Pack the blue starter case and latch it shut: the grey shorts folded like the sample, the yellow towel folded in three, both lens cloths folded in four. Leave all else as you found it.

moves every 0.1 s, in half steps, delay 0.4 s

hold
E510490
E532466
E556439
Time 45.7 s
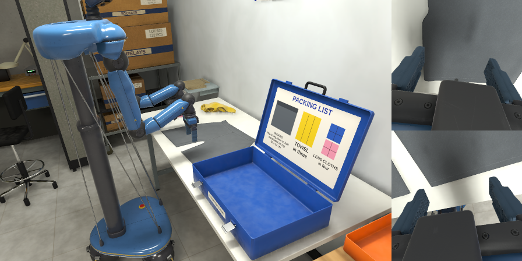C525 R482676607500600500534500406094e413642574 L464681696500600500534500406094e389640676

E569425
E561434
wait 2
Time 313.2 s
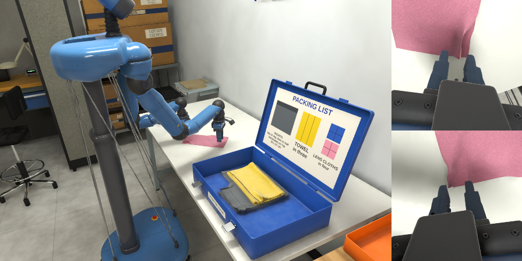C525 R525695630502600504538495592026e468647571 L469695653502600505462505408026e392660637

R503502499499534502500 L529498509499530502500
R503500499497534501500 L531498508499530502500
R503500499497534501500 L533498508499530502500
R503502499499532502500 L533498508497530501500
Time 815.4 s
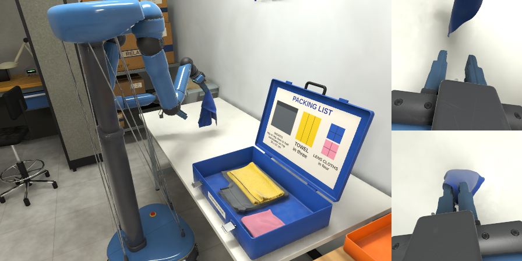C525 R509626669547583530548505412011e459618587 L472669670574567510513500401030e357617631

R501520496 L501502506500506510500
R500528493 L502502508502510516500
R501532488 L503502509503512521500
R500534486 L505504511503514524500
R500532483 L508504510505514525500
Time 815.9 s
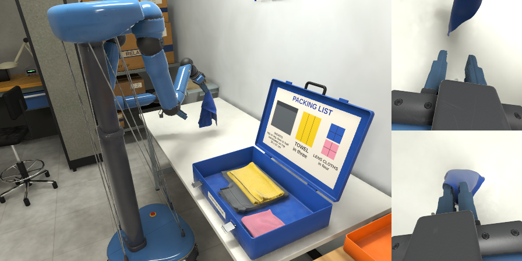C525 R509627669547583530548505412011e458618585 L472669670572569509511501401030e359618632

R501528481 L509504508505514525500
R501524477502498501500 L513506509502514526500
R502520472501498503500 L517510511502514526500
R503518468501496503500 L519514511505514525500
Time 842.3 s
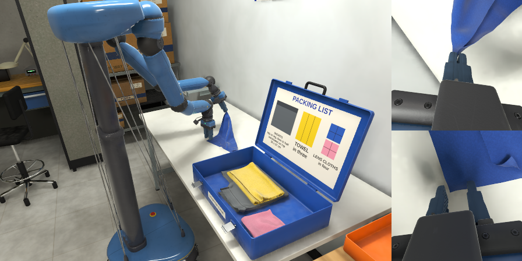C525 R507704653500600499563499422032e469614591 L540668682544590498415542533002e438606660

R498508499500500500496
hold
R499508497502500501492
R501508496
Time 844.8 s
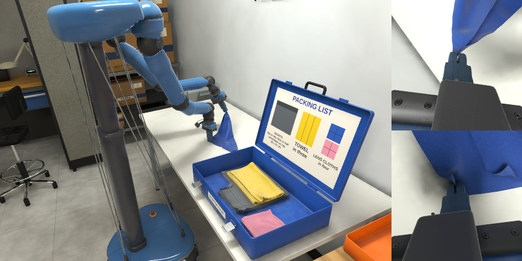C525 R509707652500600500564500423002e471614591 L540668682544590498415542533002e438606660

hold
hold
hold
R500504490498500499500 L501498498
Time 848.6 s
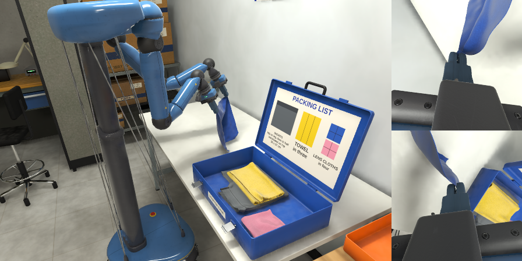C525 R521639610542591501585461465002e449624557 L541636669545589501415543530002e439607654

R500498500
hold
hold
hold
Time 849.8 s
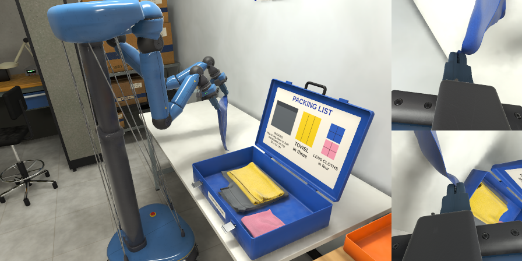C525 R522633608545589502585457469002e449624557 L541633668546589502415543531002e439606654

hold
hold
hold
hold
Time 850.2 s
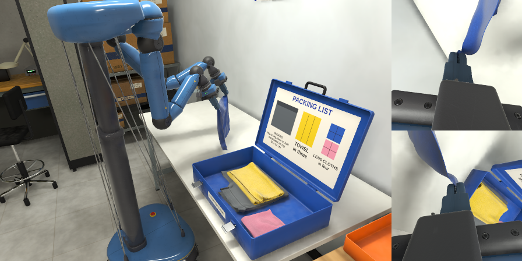C525 R522633608545589502585457469002e449624557 L541633668546589502415543531002e439606654

hold
hold
hold
hold
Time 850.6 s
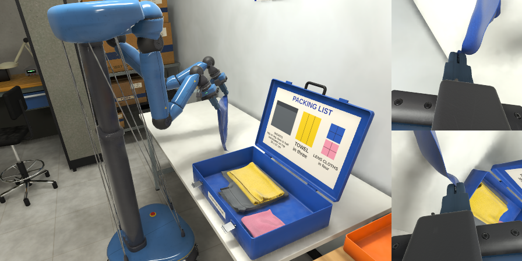C525 R522633608545589502585457469002e449624557 L541633668546589502415543531002e439606654

hold
hold
hold
hold
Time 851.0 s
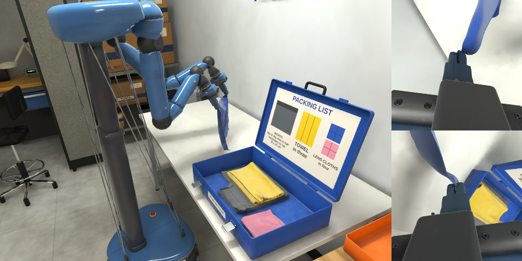C525 R522633608545589502585457469002e449624557 L541633668546589502415543531002e439606654

hold
hold
hold
hold
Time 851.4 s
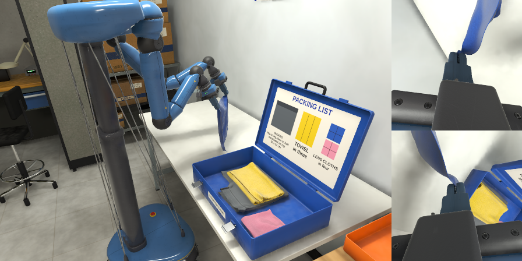C525 R522633608545589502585457469002e449624557 L541633668546589502415543531002e439606654

hold
hold
hold
hold
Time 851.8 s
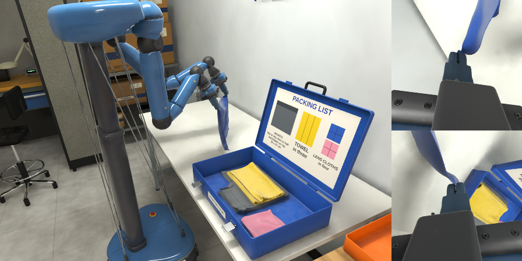C525 R522633608545589502585457469002e449624557 L541633668546589502415543531002e439606654

hold
hold
hold
hold
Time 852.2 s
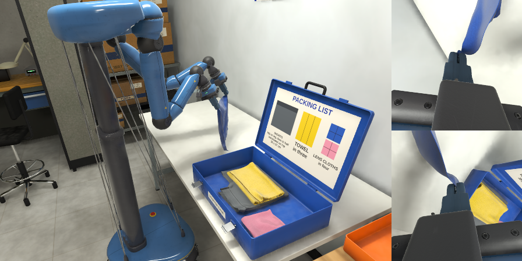C525 R522633608545589502585457469002e449624557 L541633668546589502415543531002e439606654

hold
hold
hold
R496502499 L497502501
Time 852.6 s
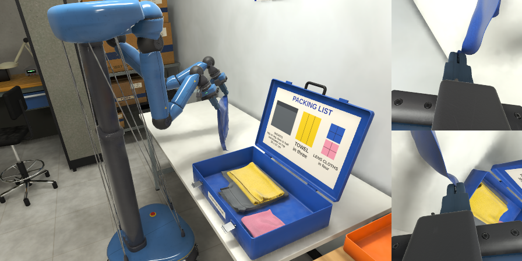C525 R522633608545589502585457469002e449624557 L541633668546589502415543531002e439606654

R491506499499500502500 L494506501499500502500
R486512500497500501500 L487512505
R477518501496500502500 L478518507496500502500
R470522501496500502500 L473520508496500502500
R466522504496500502500 L469520510496500502500
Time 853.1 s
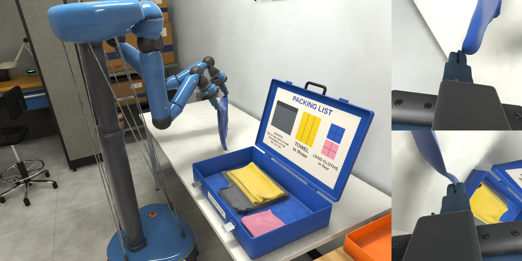C525 R521633608545589502585458469002e449624557 L540633668546589501415543531002e439607654

R464520507496500502500 L465520512498500503500
R463516509498500503500 L465518512499500504500
R462516510501500503500 L463516511499500504500
R462516513502500504500 L462516513
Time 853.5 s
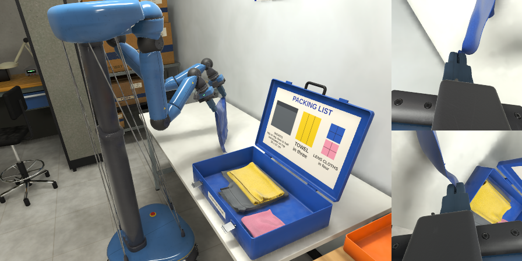C525 R517637608544590500586458470002e447624555 L536637669544590500414542530002e436609655

R462514513501500506500 L461514512501500503500
R462512513 L461512512501500506500
R461512512499500504500 L459514513501500506500
R461514512501500506500 L461514515499500504500
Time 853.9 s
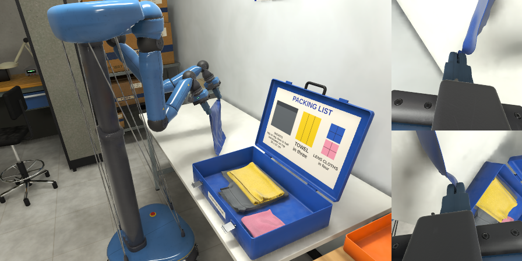C525 R509641610543590498586459471002e445623551 L529641672542591498413541529002e430612655

R461514512501498506500 L461512512499500504500
R461512512501498506500 L461512512501500506500
R461512512501500506500 L462512513501500506500
R462514513500500507500 L461514512501500506500
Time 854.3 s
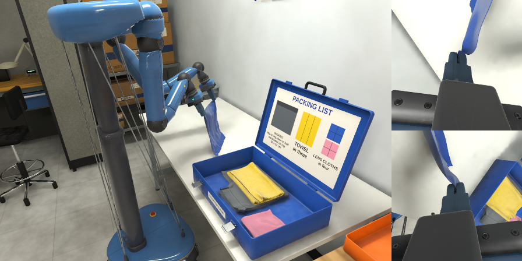C525 R500644613540592498587462470002e444623549 L520644674539592499412538529002e424615655

R462516513500500507500 L463516511501500506500
R463518511500500507500 L465520512500500507500
R466520511 L465520512500500507500
R466522511501500506500 L464524510500500507500
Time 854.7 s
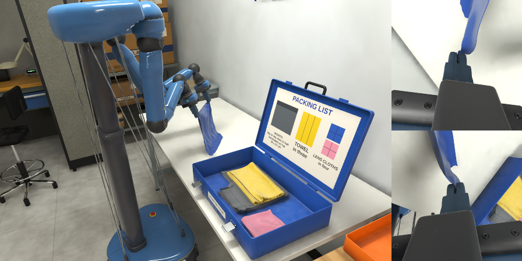C525 R490647615536593499589466470002e445623547 L510647677535594499411534530002e416618655

R466526511502500508500 L466526511501500506500
R466526511500500507500 L468526512501500506500
R466526511500500507500 L469526510500500507500
R469526510502500508500 L467526509500500507500
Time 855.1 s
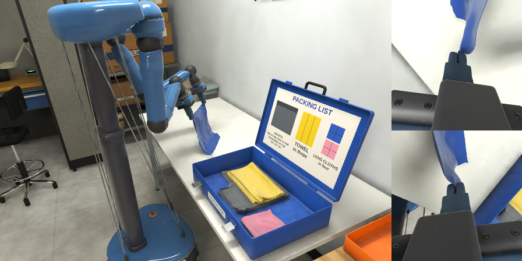C525 R483651618532595498590469470002e446623546 L503651680531595499409530530002e413619654

R469528510502500508500 L467528509502500508500
R470528509500498510500 L472528510502500508500
R473526508502498508500 L473526508500500507500
R478522507501500506500 L476522508500500507500
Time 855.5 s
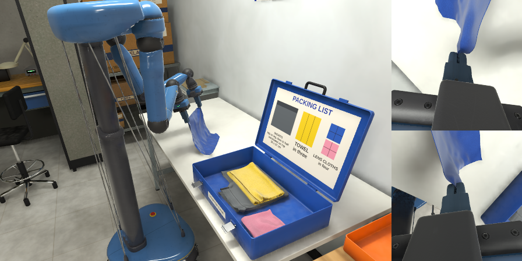C525 R475658620527596499592474470002e446623545 L495658682526597499408525530002e407621653

R484516506499500504500 L484516506
R489508505499500504500 L492508504501500503500
L497504501
hold
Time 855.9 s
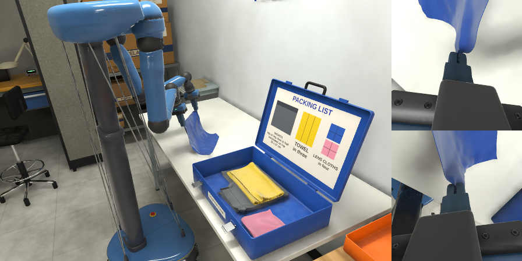C525 R469663622521598499593479470002e447623545 L489663684521598499407520530002e405621653

R501500498
hold
R498500499
hold
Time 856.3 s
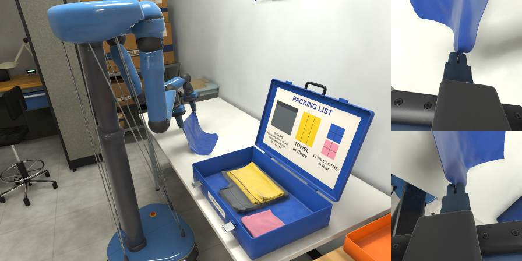C525 R467665623519598499594482470002e447623546 L487666685519598499406518530002e404622653

hold
hold
R502502497 L501502498
R506506495 L501506496499498502500
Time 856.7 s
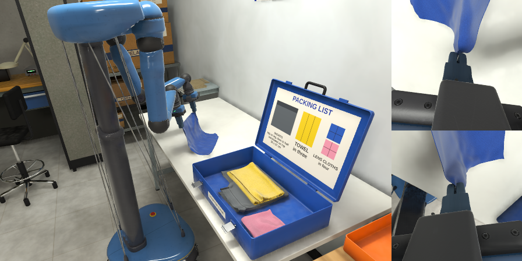C525 R467666623519598499594482470002e447623545 L487666685519598500406518530002e404622653

R511512488501498503500 L504510491498498503500
R516518484499498504500 L509516487499498504500
R521522483498498506500 L513520485499496504500
R524526482500496507500 L517524485498496506500
R525528485500498507500 L521528487498498506500
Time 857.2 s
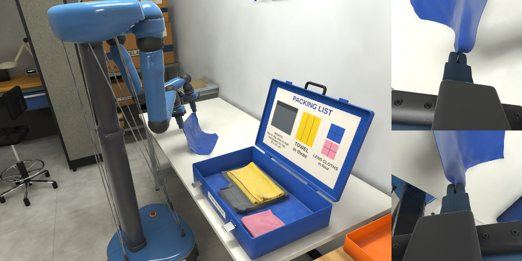C525 R468666622519598499594482470002e447623545 L487666684518598499406518529002e404622653

R526528491500500507500 L524528490500500507500
R526528494501500506500 L526528491500500507500
R527528492501500506500 L529528493501500506500
R529528493501500506500 L529528493501500506500
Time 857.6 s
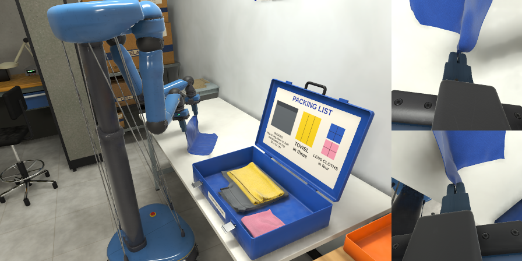C525 R472671619514599499595486473002e445622542 L490671681514599499405514527002e407621653

R529526493502500504500 L530526491
R528526490501500503500 L528526490501500503500
R526526491501500503500 L527526492502500504500
R524524492501500503500 L524522492502500504500
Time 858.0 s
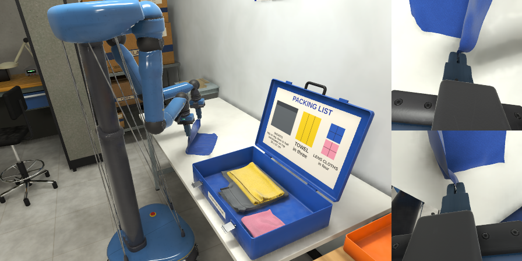C525 R479679617508600499596492473002e443622544 L496678679508600499404508527002e417618655

R523520494501500503500 L522518493501500503500
R515514496501500503500 L515514496
R508508498 L508508498
L504502498500500500500
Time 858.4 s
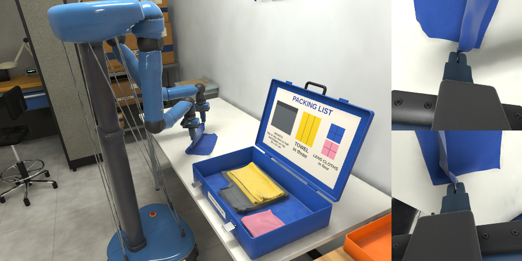C525 R485685615505600500596495473002e442623546 L503684677505600500404505527002e424615656

hold
hold
hold
hold
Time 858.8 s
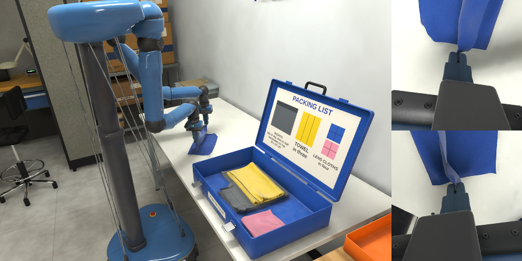C525 R488687614504600500596496473002e442623547 L506687677504600500404504527002e427613656

hold
R501498498
Re500508500 L500498500e500508500
Re500516500 Le500516500
Re500524500 Le498524499
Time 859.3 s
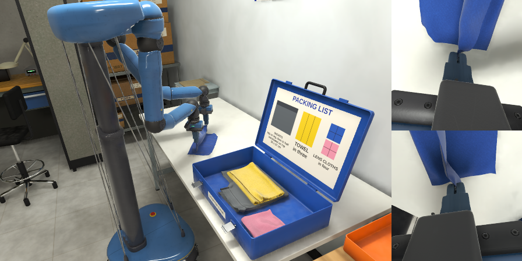C525 R488687614504600500596496473002e442623547 L506687676504600500404504527002e427613656

Re500528500 Le497530501
Re502532501 L499498502e498534499
Re502536501 Le500536500
R499498502e502540504 Le500538500
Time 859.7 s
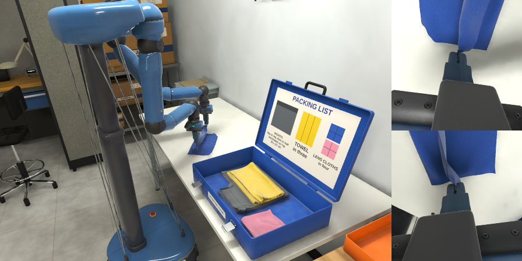C525 R488687614504600500596496473002e442626547 L506687676504600500404504527002e427616656

Re502540504 Le500540500
Re504540505 Le503538499
Re504540505 Le504538501
Re504540508 Le504538501
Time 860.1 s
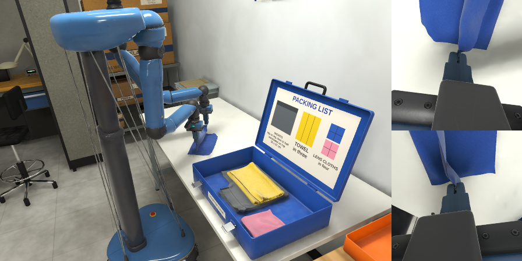C525 R488687614504600500596496473002e442631547 L506687677504600500404504527002e426622656

Re504540508 Le504536501
R500500500e504536508 L500500500e506532502
Re504530508 Le506526502
Re504524508 Le504520501
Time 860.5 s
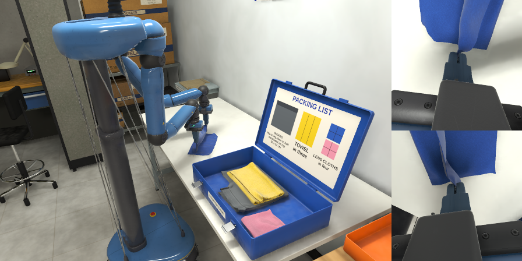C525 R488687614504600500596496473002e443640548 L506687677504600500404504527002e426631656

R500502500 L498502499
Re502510504 Le503508499
hold
hold
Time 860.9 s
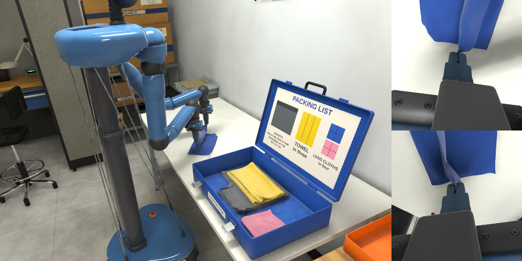C525 R488687614504600500596496473002e444649549 L506687677504600500404504527002e427640656

hold
hold
L500500500
hold
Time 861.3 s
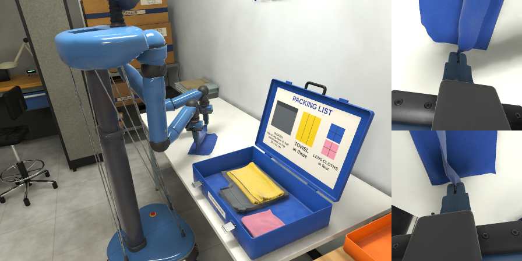C525 R488687614504600500596496473002e444651550 L506687676504600500404504527002e427641656

hold
R503502499 L503502499
R507506497501500503500 L506506499501500503500
R511512495 L511512495
R515516496501500503500 L516518494501500503500
R521520495499500504500 L521522495499500504500
R523522494499500504500 L523522494501500506500
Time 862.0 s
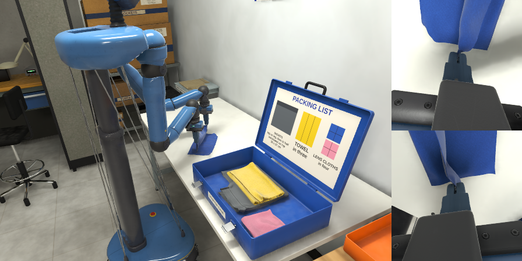C525 R489688614503600500596497473002e444651550 L506688676503600500404503527002e428640656

R523524494502498504500 L524524492502500504500
R522524493502500504500 L523524491501500503500
R522520493501500503500 L522522493501500503500
R519518494501500503500 L518518495501500503500
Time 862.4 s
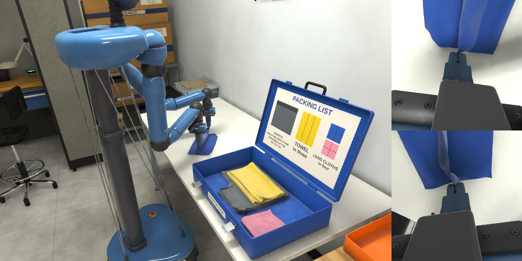C525 R492692613500600500596500473002e444651551 L510692675500600500404500527002e431638656

R512512496501500503500 L511512498501500503500
R506506499 L507506497
R503502499
L500500500
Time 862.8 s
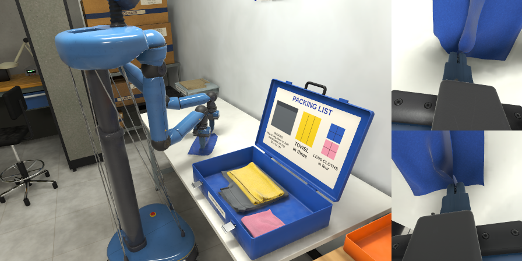C525 R498697611497600501596503473002e445651553 L515697674497600500404497527002e439633656

hold
hold
hold
hold
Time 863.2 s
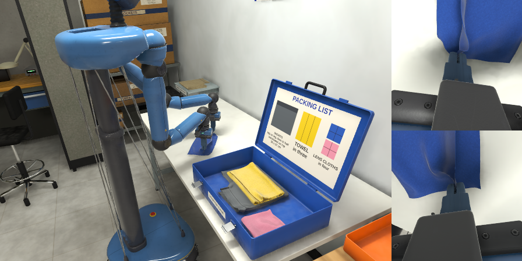C525 R499698611497600501596504473002e446651554 L516698673496600500404496527002e440633656

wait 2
R501502498 L501502498
R503506499499500502500 L504504498
R506510499 L509510497501500503500
R509514497501500503500 L515514496
R511518495501500503500 L518516495501500503500
R512520493501500503500 L518518495
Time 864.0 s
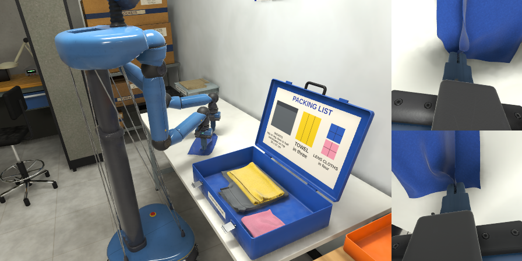C525 R499698611497600501596503473002e446651554 L516699673496600500404496527002e441632656

R512518493 L518518495501500503500
R511514495499500502500 L515514496
R507510497 L509508497
R503506499 L504506498500500500500
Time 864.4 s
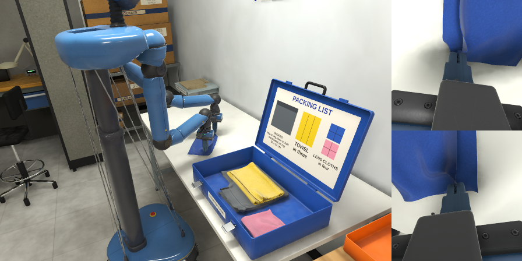C525 R501702610494600501596506473002e447651555 L520702672494600501404494527002e447627657

R500502500502500501500
R500500500 L501500498
R500500500500500500500
hold
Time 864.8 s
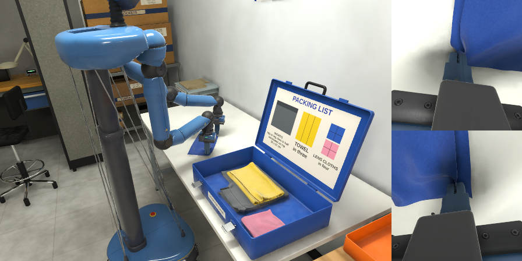C525 R503705609493600500596507473002e448651556 L523705672493600501404493527002e452622657

R500498500
R500498500500500500510 L499500502500500500510
R500500500500500500506 L499500502500500500506
L500498500
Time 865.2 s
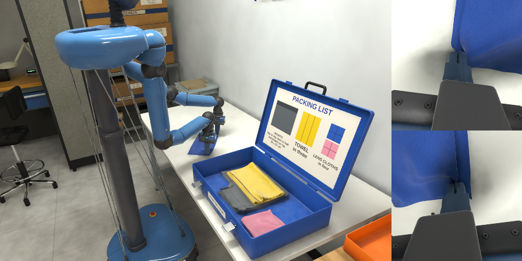C525 R503706609493600501596507473002e448651556 L523705671493600501404493527002e452622657

hold
R500498500500500500507
R501498498 L501500498
R504500498500500500513 L504500498500500500506
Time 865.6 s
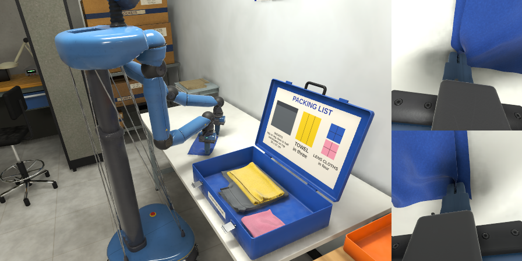C525 R503706609493600501596507473005e448651556 L523705672493600501404493527012e452622657

R507500497 L507500497
R508498498500500500515 L508498498500500500519
R511498498 L511498498
R512498496 L512498496
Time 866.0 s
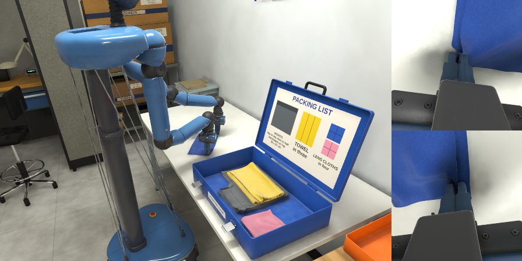C525 R504705609493600501596507473010e448651556 L523705671493600501404493527005e453621657

R513498495 L513496495
R513496495 L516494494
R515490496499500497500 L516490494499500497500
R515484496 L515484496
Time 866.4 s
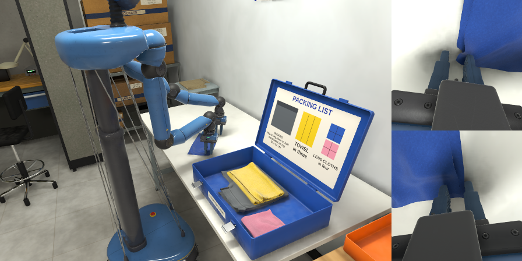C525 R506705609493600501596507473025e449651557 L525705671493600501404493527024e455618657

R509472497499500494500 L511474498499500494500
R504462498498500492504 L506460499500500490504
R493454503498500489500 L491456503498500489500
R484452506499500487506 L481452506498500489506
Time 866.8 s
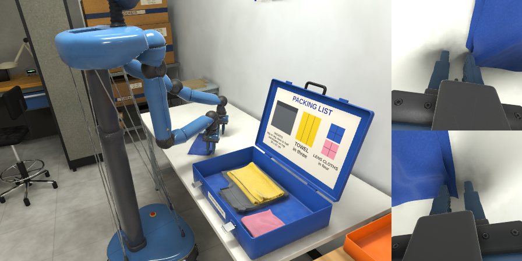C525 R509704608494600500596506473025e450651558 L529704670494600501404494527024e460612657

R477458506498500489500 L474458506498500489500
R474468506498500492500 L472468505498500492500
R482480505499500494500 L481482506499500494500
L492494504
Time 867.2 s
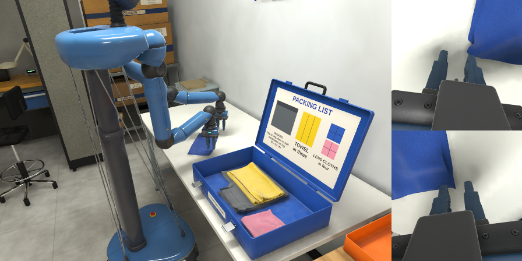C525 R509695608501600500596499473025e449651557 L529695670501600500404501527030e452622656

hold
hold
hold
hold
